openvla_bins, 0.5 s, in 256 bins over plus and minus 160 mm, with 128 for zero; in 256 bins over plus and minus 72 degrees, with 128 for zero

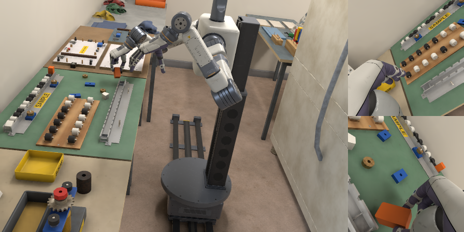R -317 -256 1929, -20 82 53, -89 8 -46, 15, tips 15 23 124, 15 63 125, 7 45 63, -10 42 56, -22 42 51. L -100 -181 1349, -12 87 48, 99 11 5, 96, tips 15 12 123, 21 -106 124, 4 -106 125, -13 -107 122, -28 -104 102. Base. Camera 813, 12 -87 -48

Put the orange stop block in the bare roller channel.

146 132 115 158 65 123 0 128 128 128 128 128 128 128 128 128 128 128 128 128 128 128 128 128 128 128 128 128 255 128 128 128 128 128 128 128 128 128 128 128 128 128 128 128 128 128 128
